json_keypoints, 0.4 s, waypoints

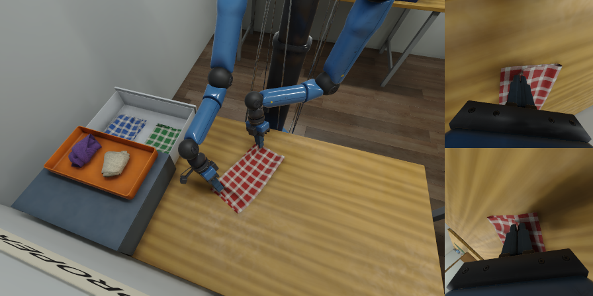R 600 -109 36, 14 53 -84, -45 -72 -53, 6. L 337 -5 36, 24 28 -93, 35 87 35, 2. Base. Camera 909 60 885, -49 -22 -84, -35 94 -4
{"right": {"points": [583.2, -172.0, 136.5, 605.7, -99.5, 42.6, 593.8, -118.3, 28.9]}, "left": {"points": [308.0, -38.5, 147.6, 340.7, 4.5, 39.9, 333.0, -14.4, 32.2]}, "base": [0.0, 0.0, 0.000]}

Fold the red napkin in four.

{"right": {"points": [583.2, -173.8, 126.4, 608.6, -96.1, 36.2, 589.9, -125.7, 14.8]}, "left": {"points": [307.5, -40.9, 138.1, 340.9, 5.7, 31.2, 328.4, -24.7, 19.8]}}
